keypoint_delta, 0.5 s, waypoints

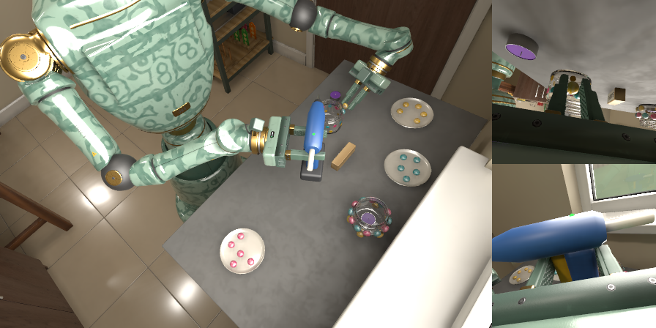R 74 590 398, 98 0 -20, -20 -1 -98, 50. L 203 784 675, -61 70 -37, 53 1 -85, 18. Base. Camera 1625, -13 84 52, 99 16 0

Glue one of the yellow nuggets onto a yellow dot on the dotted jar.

R500500500498498496500499505 L482519489498500505503500497 B500500500
